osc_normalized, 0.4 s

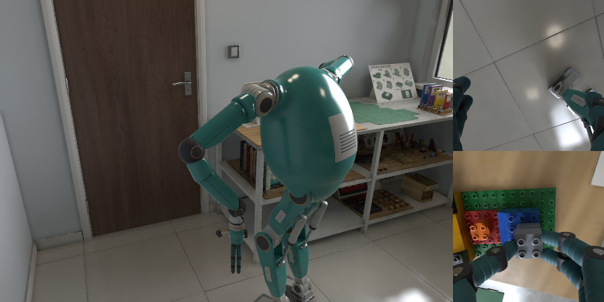R 342 -739 880, -1 0 -100, 100 -3 -1, 25, tips 0 -21 144, 12 21 146, -12 21 146. L -8 395 521, 0 -1 -100, 67 -75 1, 126, tips 0 75 145, 12 -74 147, -12 -74 147. Base. Camera -836 1262 1480, 66 -65 -38, -70 -71 0

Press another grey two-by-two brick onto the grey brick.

[-0.003, 0.002, -0.061, -0.009, 0.009, -0.001, 0.84, 0.000, 0.000, 0.000, 0.000, 0.000, 0.000, 0.000, 0.000, 0.000, 0.000, 0.000, 0.000, 0.000, 0.000, 0.000, -1.00, 0.000, 0.000, 0.000, 0.000, 0.000, 0.000, 0.000, 0.000, 0.000, 0.000, 0.000, 0.000]
